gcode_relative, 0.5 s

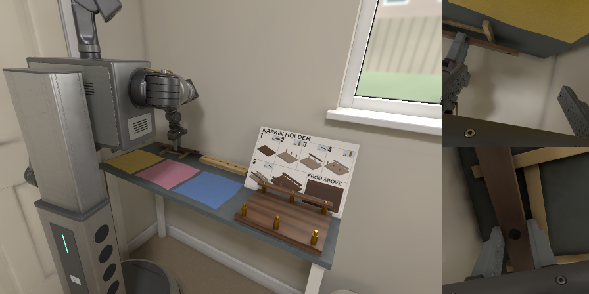R 605 20 33, 14 -1 -99, -99 8 -14, 28. L 425 187 115, 85 -15 -50, 14 99 -6, 110. Base. Camera -560 -684 576, 88 31 -37, 35 -94 3

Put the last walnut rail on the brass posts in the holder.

T1 G91 G1 X-23.3 Y-25.0 Z35.1 A0.0 B-0.1 C-0.5 S1.3
